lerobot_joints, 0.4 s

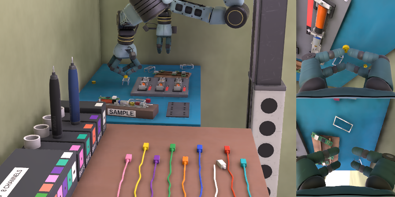R joints -24 2 15 126 8 -103 79, 280 -315 74, 0 1 -100, -1 -100 -1, 23, tips 19 -20 109, 19 20 109, -19 19 109, -19 -19 109. L joints 55 12 -93 81 -125 66 101, 415 -37 49, 8 -14 -99, 89 45 1, 4, tips 18 11 109, 19 -10 109, -19 -6 108, -19 7 108. Torso joints 875. Base. Camera 160 1763 526, 9 -95 -30, -100 -9 0
{"right_j1.pos": -24.1, "right_j2.pos": 1.9, "right_j3.pos": 15.2, "right_j4.pos": 126.0, "right_j5.pos": 8.4, "right_j6.pos": -103.0, "right_j7.pos": 79.0, "right_grip.pos": 21, "right_thumb_x.pos": 18.8, "right_thumb_y.pos": -19.6, "right_thumb_z.pos": 109.1, "right_index_x.pos": 18.6, "right_index_y.pos": 19.9, "right_index_z.pos": 109.1, "right_middle_x.pos": -18.6, "right_middle_y.pos": 19.1, "right_middle_z.pos": 108.9, "right_ring_x.pos": -18.6, "right_ring_y.pos": -19.4, "right_ring_z.pos": 109.1, "left_j1.pos": 55.0, "left_j2.pos": 12.3, "left_j3.pos": -92.7, "left_j4.pos": 80.9, "left_j5.pos": -125.3, "left_j6.pos": 66.5, "left_j7.pos": 101.1, "left_grip.pos": 4, "left_thumb_x.pos": 18.5, "left_thumb_y.pos": 10.9, "left_thumb_z.pos": 108.9, "left_index_x.pos": 18.6, "left_index_y.pos": -9.7, "left_index_z.pos": 109.0, "left_middle_x.pos": -18.6, "left_middle_y.pos": -6.2, "left_middle_z.pos": 108.0, "left_ring_x.pos": -18.6, "left_ring_y.pos": 6.5, "left_ring_z.pos": 108.0, "t1.pos": 875.0, "forward.pos": 0.0, "left.pos": 0.0, "turn_left.pos": 0.0}

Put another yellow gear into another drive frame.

{"right_j1.pos": -24.1, "right_j2.pos": 1.9, "right_j3.pos": 15.2, "right_j4.pos": 126.1, "right_j5.pos": 8.3, "right_j6.pos": -103.0, "right_j7.pos": 79.0, "right_grip.pos": 21, "right_thumb_x.pos": 18.8, "right_thumb_y.pos": -19.6, "right_thumb_z.pos": 109.0, "right_index_x.pos": 18.6, "right_index_y.pos": 20.2, "right_index_z.pos": 109.0, "right_middle_x.pos": -18.6, "right_middle_y.pos": 19.4, "right_middle_z.pos": 109.0, "right_ring_x.pos": -18.6, "right_ring_y.pos": -18.9, "right_ring_z.pos": 108.8, "left_j1.pos": 54.1, "left_j2.pos": 4.2, "left_j3.pos": -99.4, "left_j4.pos": 81.3, "left_j5.pos": -124.2, "left_j6.pos": 65.7, "left_j7.pos": 85.3, "left_grip.pos": 0, "left_thumb_x.pos": 18.7, "left_thumb_y.pos": 8.9, "left_thumb_z.pos": 107.6, "left_index_x.pos": 18.6, "left_index_y.pos": -6.2, "left_index_z.pos": 106.7, "left_middle_x.pos": -18.6, "left_middle_y.pos": -3.7, "left_middle_z.pos": 106.3, "left_ring_x.pos": -18.6, "left_ring_y.pos": 4.1, "left_ring_z.pos": 106.3, "t1.pos": 874.8, "forward.pos": 0.0, "left.pos": 0.0, "turn_left.pos": 0.0}
